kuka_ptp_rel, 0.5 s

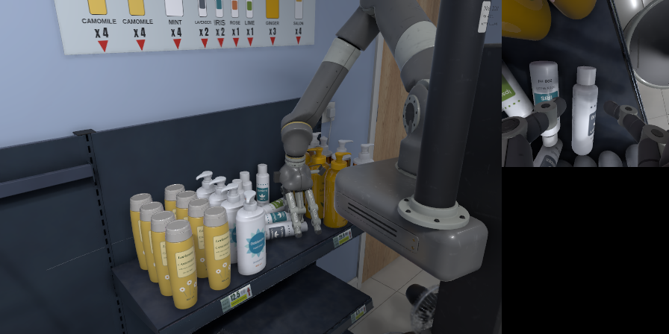R joints 27 51 36 123 -86 33 -107, 512 41 82, 9 -2 -100, -98 17 -9, 54, tips 0 -40 176, 30 125 157, 0 37 178, -30 125 157. Torso joints 891. Base. Camera -368 568 601, 86 -38 -33, -41 -91 -3

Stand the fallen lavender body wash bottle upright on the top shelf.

PTP_REL {A1 -3.67, A2 5.31, A3 -4.89, A4 -2.91, A5 -6.49, A6 -2.93, A7 6.88}
GRIP(32.4)
SET_thumb({thumb_x 0.0, thumb_y 11.8, thumb_z -0.1})
SET_middle({middle_x 0.0, middle_y -11.6, middle_z -0.1})
